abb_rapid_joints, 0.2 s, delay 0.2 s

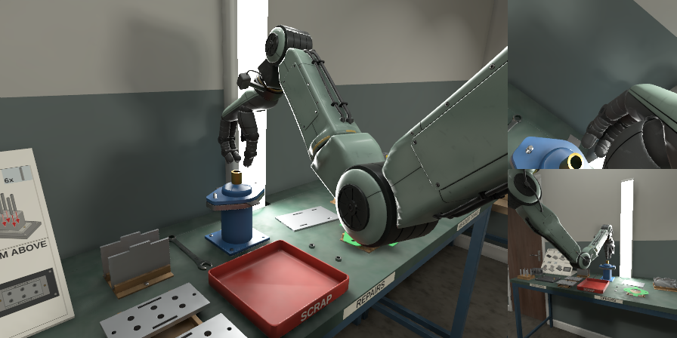R joints -3 39 93 11 -96 -14, 750 92 208, 0 0 -100, 93 37 0, 32, tips 20 31 148, 31 82 149, 8 82 149, -14 48 78. Torso joints 667. Base. Camera 54 292 396, 91 -30 -28, -32 -95 0
MoveAbsJ [-2.9,38.8,93.1,11.2,-96.5,-13.6], vmax, fine, tool0;
g_MoveTo 32.0;
Set_thumb [19.8,31.1,148.2];
Set_index [30.6,82.0,149.5];
Set_middle [7.9,82.4,149.2];
Set_ring [-13.6,48.4,78.5];
Set_torso [667.1];
Set_base [0.0,0.0,0.0];

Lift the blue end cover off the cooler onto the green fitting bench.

MoveAbsJ [-3.2,38.1,92.9,11.0,-94.9,-13.7], vmax, fine, tool0;
g_MoveTo 34.0;
Set_thumb [19.7,29.1,148.4];
Set_index [30.6,82.4,149.6];
Set_middle [7.9,82.3,149.3];
Set_ring [-13.4,48.4,80.4];
Set_base [-0.1,0.0,0.0];
